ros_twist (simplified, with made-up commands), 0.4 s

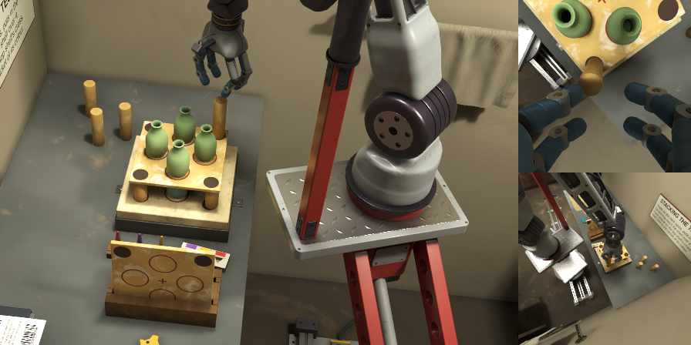R 564 252 1027, 1 0 -100, 81 58 1, 37, tips 19 -27 147, 18 26 147, -18 26 146, -18 -26 147. Base. Camera -679 616 2054, 66 -25 -70, -27 -96 9

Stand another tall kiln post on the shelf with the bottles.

twist: {linear: {x: 0.126, y: 0.137, z: -0.089}, angular: {x: 0.00, y: 0.00, z: 0.02}}
gripper: {position: 0.038}
thumb: {thumb_x: 0.000, thumb_y: 0.000, thumb_z: 0.000}
index: {index_x: 0.000, index_y: 0.000, index_z: 0.000}
middle: {middle_x: 0.000, middle_y: 0.000, middle_z: 0.000}
ring: {ring_x: 0.000, ring_y: 0.000, ring_z: 0.000}
cmd_vel: {linear: {x: 0.000, y: 0.000}, angular: {z: 0.000}}
